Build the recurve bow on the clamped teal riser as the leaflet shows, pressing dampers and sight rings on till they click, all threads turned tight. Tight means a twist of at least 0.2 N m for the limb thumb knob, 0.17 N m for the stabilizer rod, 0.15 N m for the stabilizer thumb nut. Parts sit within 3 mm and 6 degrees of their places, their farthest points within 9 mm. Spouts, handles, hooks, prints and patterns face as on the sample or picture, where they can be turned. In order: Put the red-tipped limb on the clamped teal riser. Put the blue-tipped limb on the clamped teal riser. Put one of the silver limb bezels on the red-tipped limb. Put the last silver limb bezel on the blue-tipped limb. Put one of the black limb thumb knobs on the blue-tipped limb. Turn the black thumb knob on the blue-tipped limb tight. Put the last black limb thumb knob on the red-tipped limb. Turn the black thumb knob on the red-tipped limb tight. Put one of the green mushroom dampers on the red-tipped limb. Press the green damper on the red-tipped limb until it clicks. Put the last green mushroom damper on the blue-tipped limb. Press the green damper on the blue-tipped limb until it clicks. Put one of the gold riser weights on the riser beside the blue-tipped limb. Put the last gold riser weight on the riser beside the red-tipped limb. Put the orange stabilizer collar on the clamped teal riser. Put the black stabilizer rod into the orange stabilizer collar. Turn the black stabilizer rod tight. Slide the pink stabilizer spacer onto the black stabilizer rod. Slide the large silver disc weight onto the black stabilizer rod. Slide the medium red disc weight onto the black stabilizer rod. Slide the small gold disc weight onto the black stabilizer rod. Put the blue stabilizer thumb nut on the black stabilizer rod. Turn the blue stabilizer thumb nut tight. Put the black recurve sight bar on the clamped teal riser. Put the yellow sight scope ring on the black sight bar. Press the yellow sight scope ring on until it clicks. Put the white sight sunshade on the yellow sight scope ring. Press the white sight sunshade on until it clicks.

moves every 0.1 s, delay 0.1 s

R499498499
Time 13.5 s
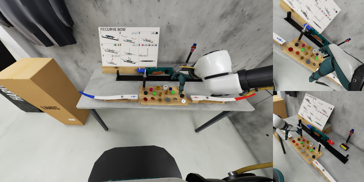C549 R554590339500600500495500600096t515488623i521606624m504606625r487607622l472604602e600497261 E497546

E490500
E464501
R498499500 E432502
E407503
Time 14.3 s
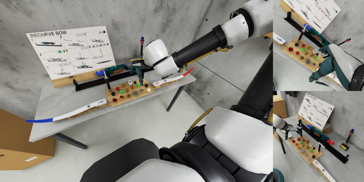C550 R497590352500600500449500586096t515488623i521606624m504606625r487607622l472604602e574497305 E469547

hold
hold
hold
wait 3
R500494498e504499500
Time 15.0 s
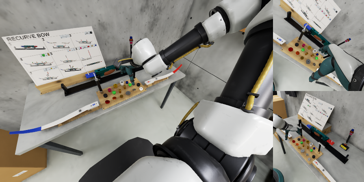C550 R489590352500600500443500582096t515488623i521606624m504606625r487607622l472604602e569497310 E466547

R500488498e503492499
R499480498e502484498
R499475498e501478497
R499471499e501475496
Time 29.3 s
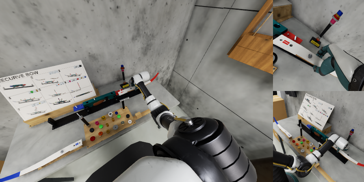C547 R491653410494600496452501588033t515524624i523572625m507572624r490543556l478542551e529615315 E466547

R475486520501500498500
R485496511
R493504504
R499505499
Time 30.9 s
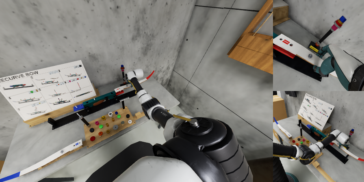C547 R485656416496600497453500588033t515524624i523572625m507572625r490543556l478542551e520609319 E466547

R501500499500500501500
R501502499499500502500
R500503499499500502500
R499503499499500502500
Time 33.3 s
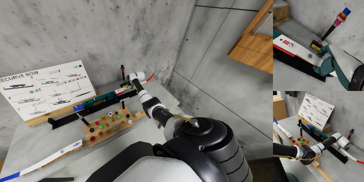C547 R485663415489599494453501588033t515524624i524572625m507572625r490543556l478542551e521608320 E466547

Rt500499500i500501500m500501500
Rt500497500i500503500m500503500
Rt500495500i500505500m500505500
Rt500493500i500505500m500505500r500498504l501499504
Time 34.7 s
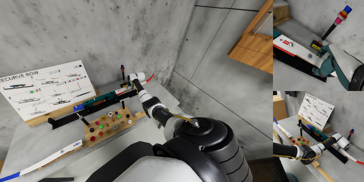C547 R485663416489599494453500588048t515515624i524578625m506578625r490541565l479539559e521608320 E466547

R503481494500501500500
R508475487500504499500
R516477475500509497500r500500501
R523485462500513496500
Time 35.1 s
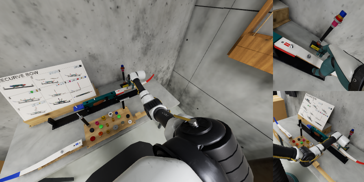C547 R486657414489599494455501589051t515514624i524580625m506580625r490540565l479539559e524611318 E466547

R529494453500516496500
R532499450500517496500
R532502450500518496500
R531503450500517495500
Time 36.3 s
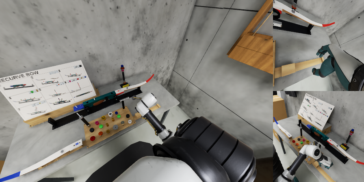C547 R524658357504600498524501597052t515514624i524580625m506580625r490540566l479539559e555632268 E466547

R520503466499512496500
R514502477499508497500
R507501487499504498500
R502500495500502499500
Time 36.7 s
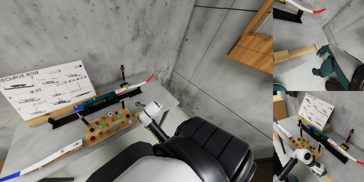C547 R533659343509600496540500591052t515514624i524580625m506580625r490540566l479539559e559631256 E466547

hold
hold
hold
hold
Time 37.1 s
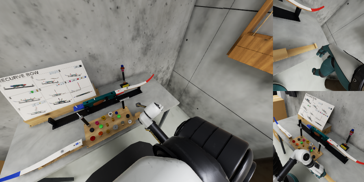C547 R534659341509599496542500591052t515514624i524580625m506580625r490540566l479539559e559631254 E466547

hold
R498500501
hold
R498500501
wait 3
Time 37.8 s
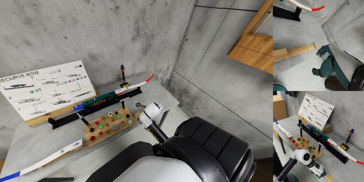C547 R534660342509599496542500591052t515514624i524580625m506580625r490540566l479539559e559631254 E466547

B501502504
B502507512
B503514523
B504521533
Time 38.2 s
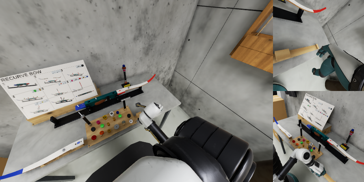C547 R533660342509600496542500591052t515514624i524580625m506580625r490540566l479539559e558631254 E466547

B506527543
B507533551
B507537559
B507541566
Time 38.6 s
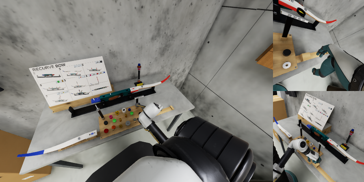C547 R533660341509599496542500591052t515514624i524580625m506580625r490540566l479539559e560631253 E466547

B508544571
B509546575
B509548577
B508549578
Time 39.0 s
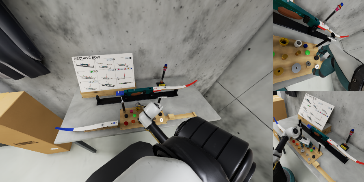C547 R533660342509599496542500591052t515514624i524580625m506580625r490540566l479539559e561631253 E466547

B508550579
B508548577
B508546574
B508544571
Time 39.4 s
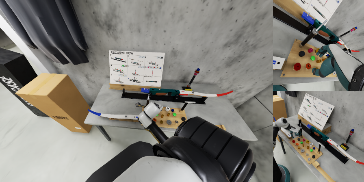C547 R534660342510599496542500591052t515514624i524580625m506580625r490540566l479539559e562631253 E466547

B508541566
B507536558
B506531550
B505526543
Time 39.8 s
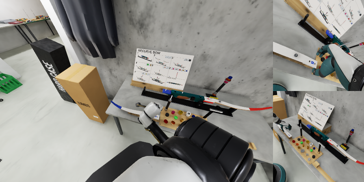C547 R534660342510599496542500591052t515514624i524580625m506580625r490540566l479539559e560631255 E466547

B504520532
B503514522
B502508513
hold
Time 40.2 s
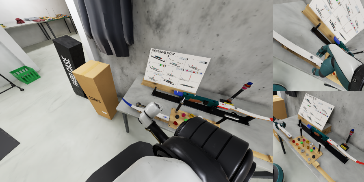C547 R534660342510599496542500591052t515514624i524580625m506580625r490540566l479539559e561631255 E466547

hold
hold
hold
hold
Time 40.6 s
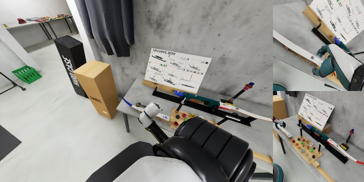C547 R534660342509599496542500591052t515514624i524580625m506580625r490540566l479539559e559631254 E466547

hold
hold
hold
hold
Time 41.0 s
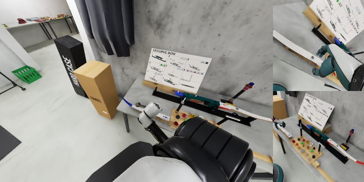C547 R534660342509599496542500591052t515514624i524580625m506580625r490540566l479539559e559631255 E466547

R498503503
R497508508
R494516516
R493522522500499500500
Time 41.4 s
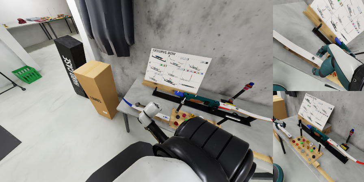C547 R533662344509599496542500591052t515514624i524580625m506580625r490540566l479539559e558631255 E466547

R493526524
R494527522
R495525515
R497522506
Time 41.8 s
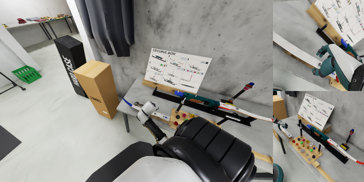C547 R531673353509599495541500591052t515514624i524580625m506580625r490540566l479539559e555633261 E466547

R499517501
R499513499
R499506500
R499502500500499499500
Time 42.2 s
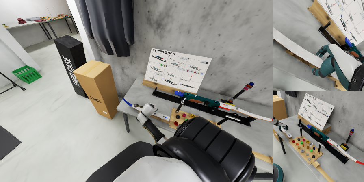C547 R530681354509599496541500591052t515514624i524580625m506580625r490540566l479539559e552633262 E466547

hold
Rt500506500i500494500m500494500
Rt500512500i500488500m500488500
Rt500512500i500488500m500489500
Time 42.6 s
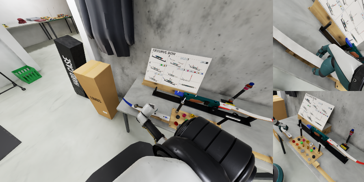C547 R530681354510599496540500591045t515517624i524576625m506577625r490540566l479539559e552633261 E466547

Rt500503500i499500500m500499500r500500499
Rt501508499i499499500m500499499r500500498l500500499
Rt501516496i499495499m500495498r500500497l500500497
R499498500t502519495i499491498m499492497r500500497
R500493500t502520495i499488498m499489497r500500497l501500498
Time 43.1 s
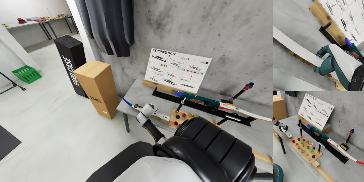C547 R530681354510599496540500591034t515523624i523572625m507572625r490540564l479540558e552633261 E466547

R500487501i499487497m499488496r500500497l501501498
R502480505t501519495i499488497m500489497r500500497l501501498
R506475512500500501500r500500497l500500498
R513475524r500500497l500500498
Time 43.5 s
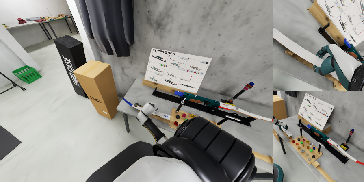C547 R531677355510599496541500591033t515523624i524571625m506571625r490540561l479540555e554633263 E466547

R519479535501500501500
R524482541501500501500r500501498l500501498
R525483542501500502500
R526483541501500502500
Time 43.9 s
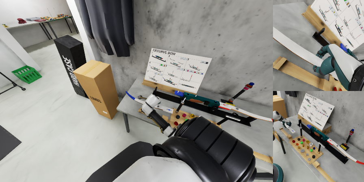C547 R538669368508600497540500591033t515523624i524571625m506571625r490540558l479541552e564628276 E466547

R527482540r499501499l500501499
R528481539501500501500
R530481537501500502500
R531481536r500502499
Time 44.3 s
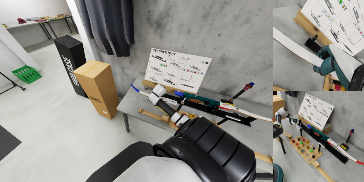C547 R551661386505600497540500592033t515523624i524571625m506571625r490542556l478542551e576615293 E466547

R532480535501501501500
R532479534501501501500
R531478532502500502500
R528481528
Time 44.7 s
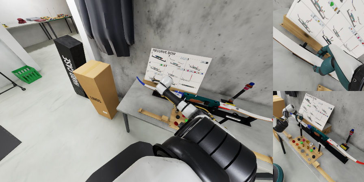C547 R563655399503600498541501591033t515523624i524571625m506571625r490543556l478542551e580607301 E466547

R523487522501500501500
R513498513
R505505505
R500506500
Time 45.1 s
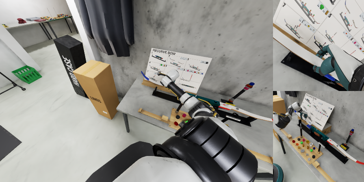C547 R573651409501600499541501591033t515523624i524571625m506571625r490543556l478542551e579603307 E466547

R499501498
hold
hold
hold
